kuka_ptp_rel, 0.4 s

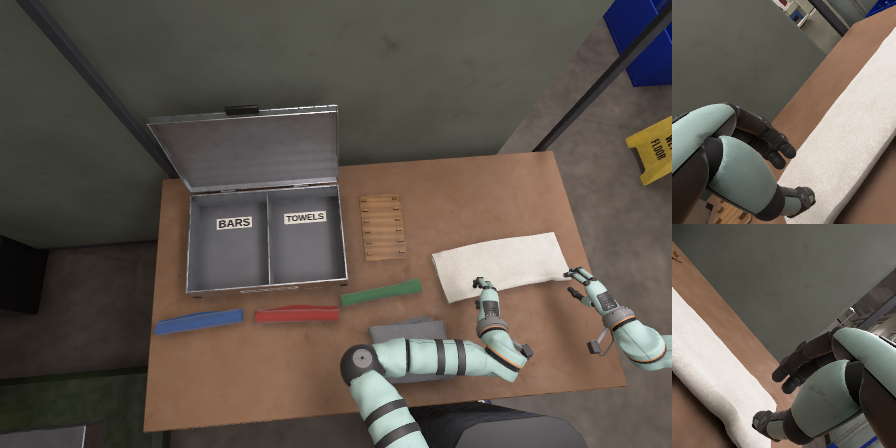R joints 61 81 -82 135 3 -64 121, 481 -212 925, 52 12 -85, 82 21 53, 28, tips 13 19 104, 18 60 105, 3 59 105. L joints 67 38 -71 125 45 -112 122, 472 27 927, 36 -3 -93, -92 13 -37, 28, tips 12 -19 104, 18 -60 105, 3 -60 105. Torso joints 238. Base. Camera 339 402 1891, 34 -4 -94, -9 -100 0

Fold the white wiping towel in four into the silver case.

R: PTP_REL {A1 2.74, A2 5.85, A3 -0.85, A4 -0.27, A5 -1.59, A6 14.28, A7 -5.85}
R: GRIP(28.3)
L: PTP_REL {A1 7.17, A2 2.82, A3 2.09, A4 -6.73, A5 10.82, A6 18.64, A7 -20.22}
L: GRIP(28.2)
